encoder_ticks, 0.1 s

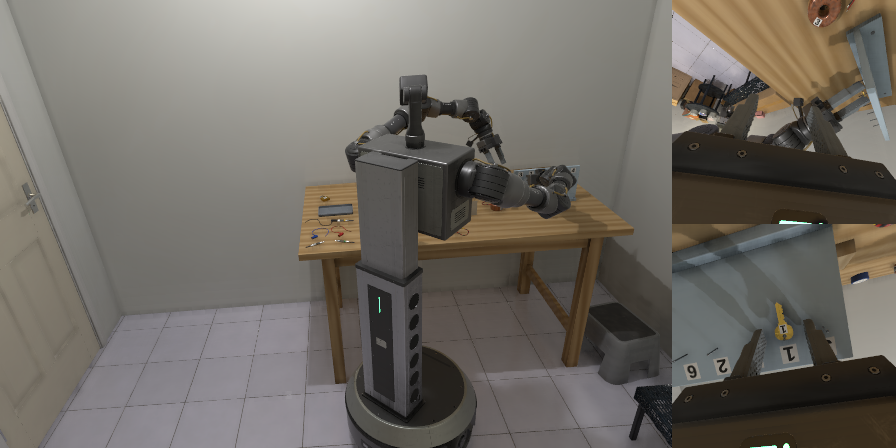R joints 59 16 -38 49 -41 -7 38, 815 -124 125, 66 62 -42, -68 73 0, 48. L joints 108 2 -120 57 -40 48 70, 651 -29 243, -7 -53 -85, 99 -13 0, 62. Torso joints 720. Base. Camera -1209 -844 989, 63 63 -46, 67 -74 -8
2719,2234,1614,2607,1578,1970,2484,48,3278,2074,687,2700,1597,2594,2847,62,720,0,0,2048

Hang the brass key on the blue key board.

2718,2236,1615,2611,1577,1968,2486,48,3278,2074,688,2700,1597,2594,2847,62,720,0,0,2048
